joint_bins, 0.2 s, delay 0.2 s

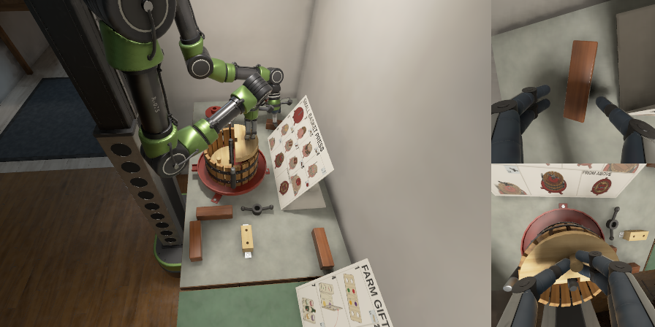R joints -37 -10 116 28 -90 128, 310 1 245, -6 -16 -99, 8 -98 15, 6, tips 0 -11 143, 12 12 145, -12 13 146. L joints 13 2 74 26 -80 56, 484 288 74, 22 23 -95, -19 -94 -27, 68, tips 0 43 145, 12 -42 147, -12 -42 147. Torso joints 816. Base. Camera 235 -713 950, 6 63 -78, 100 -8 1

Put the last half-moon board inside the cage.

127 125 125 130 135 124 0 128 128 128 128 128 128 128 128 128 128 128 128 128 128 128 138 128 128 128 128 128 128 128 128 128 128 128 128 128
